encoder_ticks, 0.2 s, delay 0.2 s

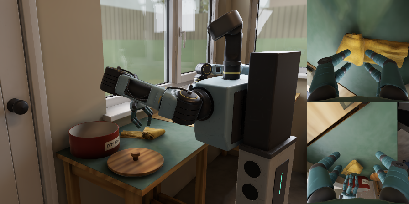R joints 112 68 -98 134 108 -72 -98, 365 -135 121, 10 36 -93, -96 29 1, 80, tips 18 -48 131, 19 48 131, -19 48 131, -19 -48 131. L joints 109 29 -112 86 124 -79 -90, 473 85 68, -21 -18 -96, 73 63 -27, 32, tips 19 24 131, 19 -24 131, -19 -24 131, -19 24 131. Torso joints 548. Base. Camera -448 830 466, 73 -64 -24, -66 -75 -1
3324,2820,936,3571,3277,1229,934,80,18,-48,131,19,48,131,-19,48,131,-19,-48,131,3291,2379,775,3031,3458,1153,1025,32,19,24,131,19,-24,131,-19,-24,131,-19,24,131,548,0,0,2048

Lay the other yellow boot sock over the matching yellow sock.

3324,2820,936,3571,3277,1229,934,81,18,-49,131,19,49,131,-19,49,131,-19,-48,131,3368,2347,769,3150,3374,1165,1025,33,19,24,131,19,-25,132,-19,-25,131,-19,25,131,548,0,0,2048
